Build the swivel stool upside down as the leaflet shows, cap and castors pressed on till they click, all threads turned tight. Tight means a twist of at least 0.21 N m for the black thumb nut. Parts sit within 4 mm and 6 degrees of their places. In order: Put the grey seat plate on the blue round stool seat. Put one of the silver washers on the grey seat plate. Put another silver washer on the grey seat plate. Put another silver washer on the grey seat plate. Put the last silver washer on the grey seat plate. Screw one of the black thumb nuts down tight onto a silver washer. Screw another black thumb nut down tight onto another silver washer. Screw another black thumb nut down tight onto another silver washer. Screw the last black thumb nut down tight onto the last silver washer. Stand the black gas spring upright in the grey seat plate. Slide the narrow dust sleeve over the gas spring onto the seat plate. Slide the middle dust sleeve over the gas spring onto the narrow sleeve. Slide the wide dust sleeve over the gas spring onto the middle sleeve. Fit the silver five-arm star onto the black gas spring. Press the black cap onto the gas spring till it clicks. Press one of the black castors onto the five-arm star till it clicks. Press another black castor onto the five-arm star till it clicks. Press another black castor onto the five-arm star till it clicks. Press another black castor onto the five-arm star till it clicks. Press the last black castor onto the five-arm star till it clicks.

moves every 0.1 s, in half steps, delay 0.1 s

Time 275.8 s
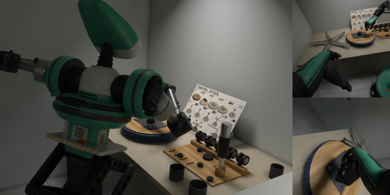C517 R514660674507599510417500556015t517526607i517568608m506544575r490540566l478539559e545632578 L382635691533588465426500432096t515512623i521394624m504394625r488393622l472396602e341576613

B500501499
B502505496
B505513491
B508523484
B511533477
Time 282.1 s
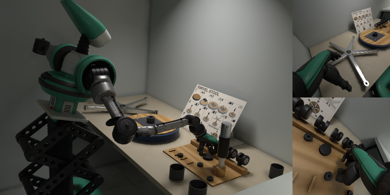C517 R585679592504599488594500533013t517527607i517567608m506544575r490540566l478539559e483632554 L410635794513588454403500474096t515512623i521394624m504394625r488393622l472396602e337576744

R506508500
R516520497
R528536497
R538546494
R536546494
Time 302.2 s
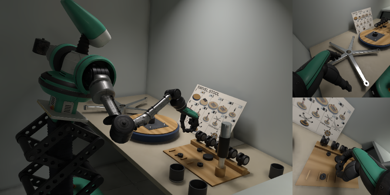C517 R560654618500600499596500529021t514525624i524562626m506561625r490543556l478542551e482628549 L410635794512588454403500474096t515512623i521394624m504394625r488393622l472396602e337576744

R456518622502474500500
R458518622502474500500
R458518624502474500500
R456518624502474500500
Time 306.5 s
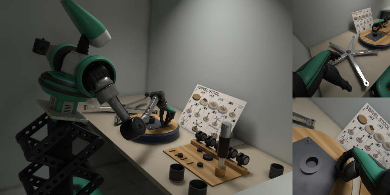C517 R537672687498600505574498567021t515525624i524561626m506560625r490543556l478542551e491644589 L409634794513588454403500474096t515512623i521394624m504394625r488393622l472396602e337576744

R502502498500538500500
R500502498500540500500
R500502498498542500500
R502502500498542500500
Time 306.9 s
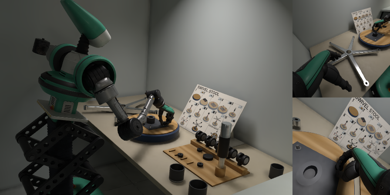C517 R537672686500600506590497544021t515525624i524561626m506560625r490543556l478542551e488647593 L409634794513588454403500474096t515512623i521394624m504394625r488393622l472396602e337576744

R502502500498540500500
R502502498500538500500
R502504498500524500500
R500504500498510500500
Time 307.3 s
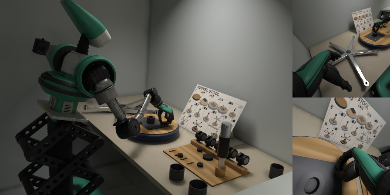C517 R537672686501600506598498518021t515524624i524561625m506560625r490543556l478542551e485649600 L409635794513588454403500474096t515512623i521394624m504394625r488393622l472396602e337576744

R502502500498502500500
hold
Rt501514497i499493497m500497499
R498504498500496500500t500505499i500498499m500499499
R496504498500492500500t500499500i500501500m500501500
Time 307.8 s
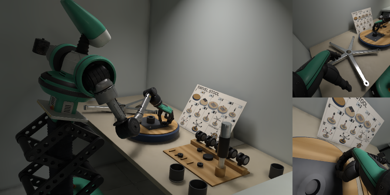C517 R537672686501600505599498515021t514524624i524561625m506560625r490543556l478542551e485649601 L409635794513588454403500474096t515512623i521394624m504394625r488393622l472396602e337576744

R498504500498490500500i500501500m500501500
R500506502498490500500t500498500i499501500m500501500
R503504514500490500500t500497500i499502500m500502500
R501500522500490500500t500495500i500506500m500507500r500499501l500499501
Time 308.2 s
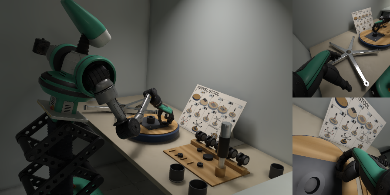C517 R537672686501600505598498521025t514523624i524563625m506562625r490543556l478542551e485649600 L410635794513588454403500474096t515512623i521394624m504394625r488393622l472396602e337576744

R483498519500490500500t501496500i500507500m500510500r500499502
R468498504500490500500m500507500r500498506l501498505
R479500481500490500500t501501500r500499504l501499504
R500500462500490500500t500504500m500499500r500497504e504498454
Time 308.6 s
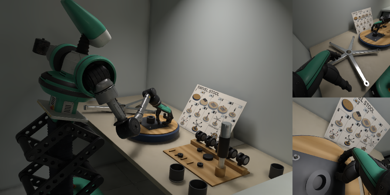C517 R534672689501600505596498528038t515518624i523570625m506572625r490542558l478540553e485649601 L410635795513588454403500474096t515512623i521394624m504394625r488393622l472396602e337576744

R512500451500490500500t500505500r500498503l501499503e507494446
R518498455500492500500m499494499r500499503
R529500486500492500500i499494499l500499502
R539498522500492500500i499494499m500499500r500500502l500500502
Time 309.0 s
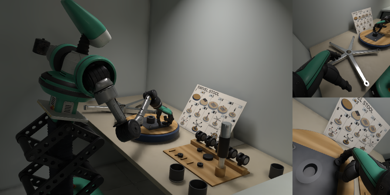C517 R535673681501600505594497535036t515522624i524575626m506571625r491539564l479539557e486648591 L410635795513588453403500474096t515512623i521394624m504394625r488393622l472396602e337576744

R524498539500492500500i500499500m500501500r500501501
R502500538500492500500r500501501
R488500537500490500500t503503500
R480500533500490500500t508506500
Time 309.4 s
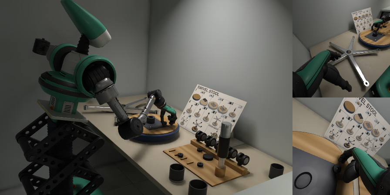C517 R540673686500600504592498540038t508518624i523570625m506571625r491540565l479539559e489647596 L410634794513588454403500474096t515512623i521394624m504394625r488393622l472396602e337576744

R465500514502490500500t508507500
R457500488502492500500t507506500
R476500465500492500500t501501500
R502500458500492500500t498499500m500495499
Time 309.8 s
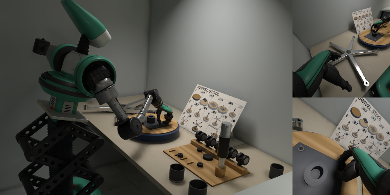C517 R534672690500600505588497547034t517524624i524570625m506576626r491540566l479539559e487648596 L410635795513588453403500474096t515512623i521394624m504394625r488393622l472396602e337576744

R520500453498492500500m500491498
R526500461498490500500m500496499
R534500494500490500500i499495499m500499500e520484491
R534500530500492500500m500501500
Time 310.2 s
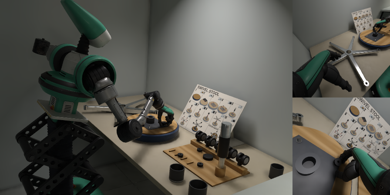C517 R536673681500600504585498553033t515523624i524573626m506570625r491540566l479539559e488646588 L409635794513588454403500474096t515512623i521394624m504394625r488393622l472396602e337576744

R516498541500492500500i500499500m500501501
R492500536500492500500i500501500
R480500533502490500500
R473500529502490500500t508505500
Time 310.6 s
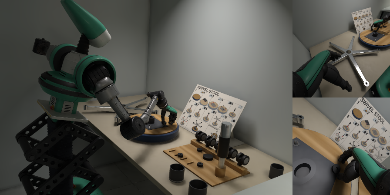C517 R540673687500600503582498558037t508519624i524570625m506571626r491540566l479539559e491644593 L410635794513588454403500474096t515512623i521394624m504394625r488393622l472396602e337576744

R462500508500492500500t510506500
R459498482500492500500t509507500
R482498463500492500500t504504500
R512500459500490500500t499500500m500497499
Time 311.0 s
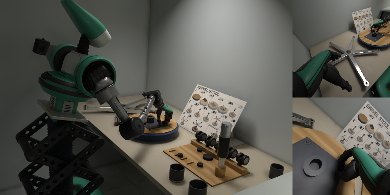C517 R533673689500600504577498563034t517524624i524571625m506573626r491540566l479539559e490645591 L409635795513588453403500474096t515512623i521394624m504394625r488393622l472396602e337576744

R528500459500490500500t497498500i500497500m500494498
R534500466500492500500i499496500m500498499
R534500500500492500500i499494499
R526498537500492500500i500498500m500501500
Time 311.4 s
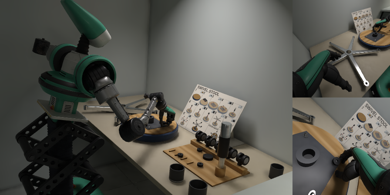C517 R537673681500600504573498568033t516524624i524572626m506570625r491540566l479539559e491643584 L410635794513588454403500474096t515512623i521394624m504394625r488393622l472396602e337576744

R506498546500492500500i500501500
R486500535500490500500
R473500525500490500500
R467500522500492500500
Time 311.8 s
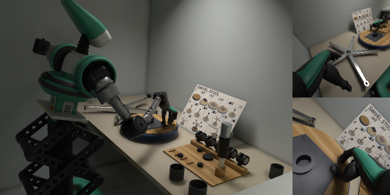C517 R540673688499600503569498572034t512521624i524570625m506571625r491540566l479539559e493643590 L410635795513588454403500474096t515512623i521394624m504394625r488393622l472396602e337576744

R462500500500492500500t508505500
R463498476500492500500t510507500
R490498462500492498500t507507500
R520500465500490500500t501501500
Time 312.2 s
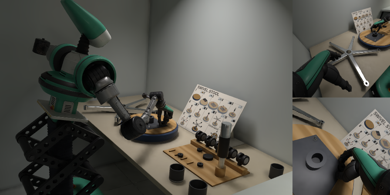C517 R532673688499600503563498577034t516523624i523571625m506571625r491540566l479539559e492643588 L409635795513588453403500474096t515512623i521394624m504394625r488393622l472396602e337576744

R541502474500490500500t498499500m500495499
R549500483500492500500i499495499
R534498492i499494499m500499500
Rt499499500i500499500
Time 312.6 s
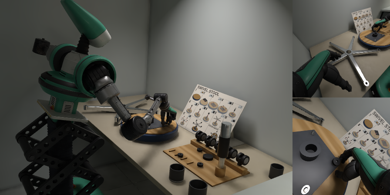C517 R539673683500600503558498582033t516524624i524572625m506571625r491540566l479539559e494641584 L410635794513588454403500474096t515512623i521394624m504394625r488393622l472396602e337576744

hold
hold
hold
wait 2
R493498522500496500500
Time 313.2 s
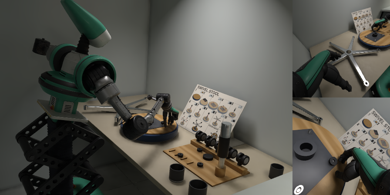C517 R541673683500600503557498582033t515523624i524570625m506571625r491540566l479539559e494640584 L410635794513588454403500474096t515512623i521394624m504394625r488393622l472396602e337576744

R484496543500492500500
R476494543500490500500
R471498527500492500500
R467498522500492500500t503502500
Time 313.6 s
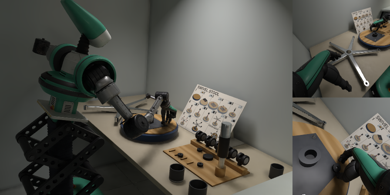C517 R538672689500600502553498585036t511520624i524570625m506571625r491540566l479539559e495641589 L410635794513588454403500474096t515512623i521394624m504394625r488393622l472396602e337576744

R465500518500490500500t506505500
R468498496500490500500t507508500
R475498471500490500500t505508499e498494458
R500500462500492500500t501502500
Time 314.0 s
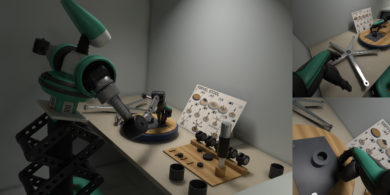C517 R531672690499600502547498588033t516523625i524570625m506571625r491540566l479539559e494642589 L409635795513588453403500474096t515512623i521394624m504394625r488393622l472396602e337576744

R528500469500492500500t499499500
R545500474500492500500t498498500
R547500482500492500500m499494499
R530500508500492500500
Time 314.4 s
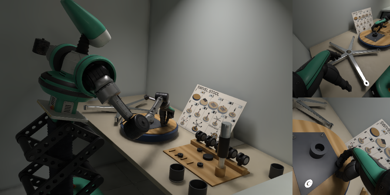C517 R536672685500600503541498591035t515523624i525575626m506572625r491540566l479539559e496639583 L409635795513588454403500474096t515512623i521394624m504394625r488393622l472396602e337576744

R510500536500492500500i499495499m500499500
R486500541500490500500i500499500m500501500
R473500525500490500500
R465500516500492500500
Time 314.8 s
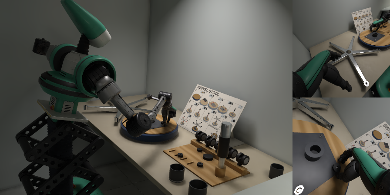C517 R537672690499600502535498594036t511520624i524570625m506570625r491540566l479539559e498638588 L410635794513588454403500474096t515512623i521394624m504394625r488393622l472396602e337576744

R462500510500492500500t506505500
R467500490500490500500t507508500
R480500465500490500500t505508500
R508498464500492500500t501502500
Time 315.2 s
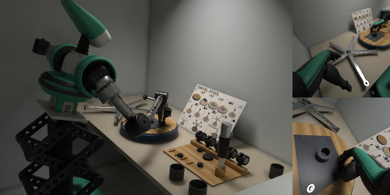C517 R530672689500600502528499596033t516523624i524571625m506571625r491540566l479539559e497639588 L409635795513588453403500474096t515512623i521394624m504394625r488393622l472396602e337576744

R533498476500492500500t499499500
R551500483500492500500t498498500m500496499
R550500489500492500500m500494499
R529500515500492500500
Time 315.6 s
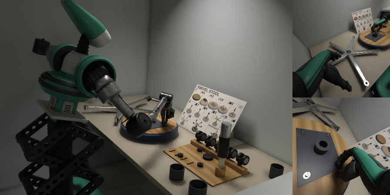C517 R535672685499600502523498597035t516523624i525574626m506573626r491540566l479539559e498637584 L409635795513588454403500474096t515512623i521394624m504394625r488393622l472396602e337576744

R502500538500492500500i499495499m500499500
R480500537500492500500m500501500
R467500520498490498500i499500500
R460498510500490498500i500501500
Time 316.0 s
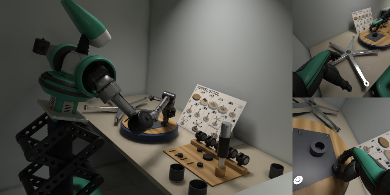C517 R537673690499600501516499599035t511520624i524570625m507570625r491540566l479539559e500636590 L410635794513588454403500474096t515512623i521394624m504394625r488393622l472396602e337576744

R460500502500492500500t506505500
R471500483500492502500
R488500465500490500500t505508499
R516500465500490500500t501502500
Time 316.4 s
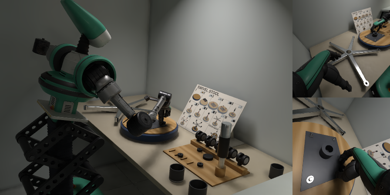C517 R530673688500600501509499600033t516523625i524571625m507571625r491540566l479539559e499637588 L409635795513588454403500474096t515512623i521394624m504394625r488393622l472396602e337576744

R537498482500492500500t499499500
R552500493500492500500
R550500501500492500500m499494499
R525500519500492500500i499496500
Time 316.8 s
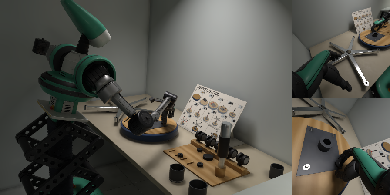C517 R537673685500600501502499600035t516523624i525575626m507572625r491540566l479539559e500635586 L409635795513588454403500474096t515512623i521394624m504394625r488393622l472396602e337576744

R494500536500492500500i499495500m500499500
R472500531500492500500i500499500m500501500
R465498514498492498500
R460500502500490500500
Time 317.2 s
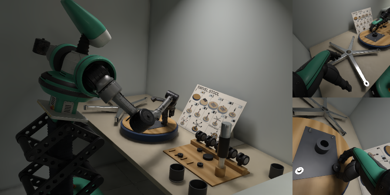C517 R536673690500600501496499600035t512520624i524570625m506570625r491540566l479539559e502635592 L410635794513588454403500474096t515512623i521394624m504394625r488393622l472396602e337576744

R460500496500490500500t505505500
R475500477500490500500t506508500
R496498462500492500500t504508499
R523500471500492500500t500501500
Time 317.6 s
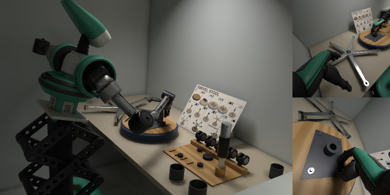C517 R530673687501600500489500599033t516523625i524571625m506571625r491540566l479539559e501635589 L409635795513588454403500474096t515512623i521394624m504394625r488393622l472396602e337576744

R538500492500490502500t499499500
R547500512500492500500
R543500520500492500500t499499500m500495499
R529498515m500498500
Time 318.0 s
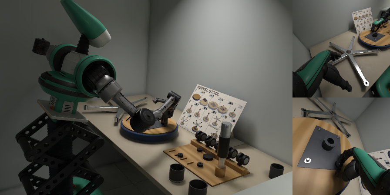C517 R537673687500600500483500598034t515523624i524573626m506572625r491540566l479539559e502634590 L409635795513588454403500474096t515512623i521394624m504394625r488393622l472396602e337576744

hold
hold
Rm500501500
R500500500
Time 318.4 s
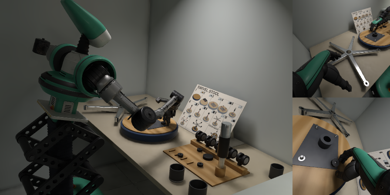C517 R540673688500600500481500598033t515523624i524571625m507570625r491540566l479539559e504633594 L410634794513588454403500474096t515512623i521394624m504394625r488393622l472396602e337576744

hold
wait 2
R489498513
R477498523
R469498518500498500500
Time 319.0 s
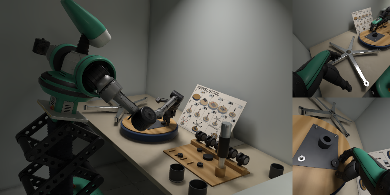C517 R539673689500600500481500598033t515523624i524571625m507571625r491540566l479539559e504633594 L410634794513588454403500474096t515512623i521394624m504394625r488393622l472396602e337576744

R466498502
R462500494
R464500492500498500500t506506500
R479498477t507508499
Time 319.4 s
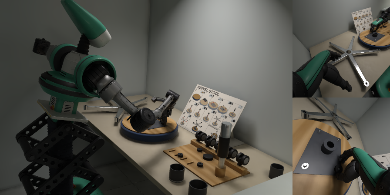C517 R533673690500600500481500598039t510517625i524571625m507571625r491540566l479539559e502634593 L410634794512588454403500474096t515512623i521394624m504394625r488393622l472396602e337576744

R500498462t505509499
R525500471t501502500
R540500494t499499500
R550500505t498498500m499496499
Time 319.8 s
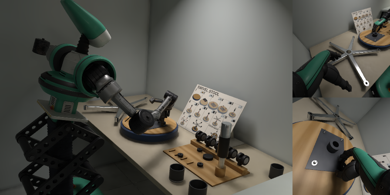C517 R531672685500600501479499598033t517525624i524571625m507574626r491540566l479539559e501634588 L409634794513588454403500474096t515512623i521394624m504394625r488393622l472396602e337576744

R547500512500498500500m499494499
R519500523m500498499
R486500535i499495499
R465500526i499499500m500501500
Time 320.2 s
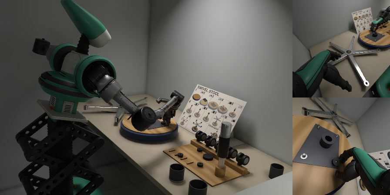C517 R539673688500600500478499598033t515523624i524572625m506570625r491540566l479539559e504633594 L410635794513588454403500474096t515512623i521394624m504394625r488393622l472396602e337576744

R462498506
R462500494498498500500
R463500490t506505500
R479500475t507507500
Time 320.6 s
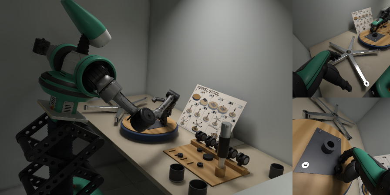C517 R533673690501600500478500598039t510517624i523571625m506571625r491540566l479539559e502634593 L410634794512588454403500474096t515512623i521394624m504394625r488393622l472396602e337576744

R500500462t506508500
R525500473t501502500
R540500496500498500500t499499500
R550500507500498500500
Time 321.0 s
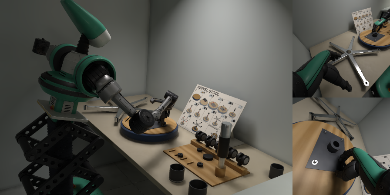C517 R532673685500600500477500597033t517524624i523571625m507575626r491540566l479539559e502634588 L409634794513588454403500474096t515512623i521394624m504394625r488393622l472396602e337576744

R547500512t499499500i500499500m500495499
R519498523m500498500
R484498535t499500500i500495499
R465500526500498500500i500499500m500501500
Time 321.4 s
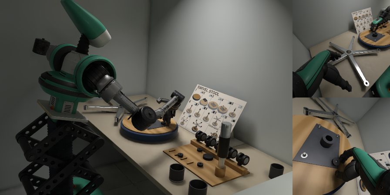C517 R539673688500600500476500597033t516523624i524571626m506570625r491540566l479539559e504632595 L410635794513588454403500474096t515512623i521394624m504394625r488393622l472396602e337576744

R462500506e495504486
R462500494i500501500
R463500488t506505500
R477500475500498500500t507507500
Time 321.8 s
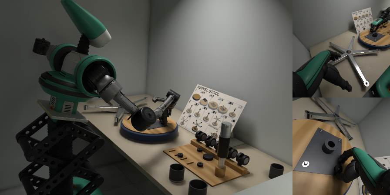C517 R533673690500600500476500597039t510517625i524570626m506571625r491540566l479539559e503633593 L410634794512588454403500474096t515512623i521394624m504394625r488393622l472396602e337576744

R500500462t506508499
R525500475t501502499
R540500496t499500500
R550500507500498500500t498498500m499496499
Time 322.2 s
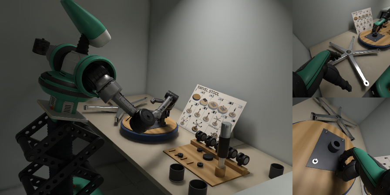C517 R531673685501600500475500597033t517524624i524571625m507573625r491540566l479539559e502634588 L409635795513588454403500474096t515512623i521394624m504394625r488393622l472396602e337576744

R547500514m499495499
R517500525i499496499m500498500
R482500535i499495499
R465498524i500499500m500501500
